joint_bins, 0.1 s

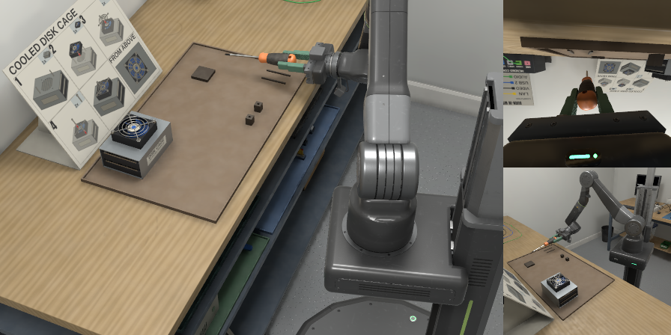R joints 85 58 86 100 74 28, 330 -501 81, 97 -21 -12, 20 97 -12, 33. Torso joints 465. Base. Camera 131 1134 1317, 13 -70 -70, -99 -15 -3

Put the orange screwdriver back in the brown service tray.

129 136 126 133 132 128 0 128 128 128 128
